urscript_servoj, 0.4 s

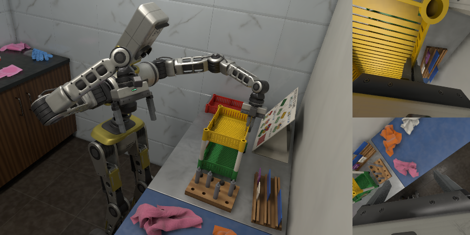R joints 127 64 -81 104 -83 111 50, 408 -331 442, 42 -7 -91, -17 -98 0, 110. L joints 107 36 -113 58 121 -78 -59, 584 252 212, 6 -25 -97, 97 24 -1, 3. Torso joints 469. Base. Camera 920 -898 936, -47 71 -52, 80 59 9
servoj([2.2210, 1.1228, -1.4066, 1.8107, -1.4418, 1.9449, 0.8663]) # right
rq_move(0) # right
servoj([1.8609, 0.6241, -1.9750, 1.0190, 2.1188, -1.3672, -1.0248]) # left
rq_move(249) # left
set_torso([0.469])
set_base([0.000, 0.000, 0.0000])

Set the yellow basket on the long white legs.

servoj([1.8602, 0.6257, -1.9751, 1.0252, 2.1172, -1.3635, -1.0209]) # left
rq_move(186) # left
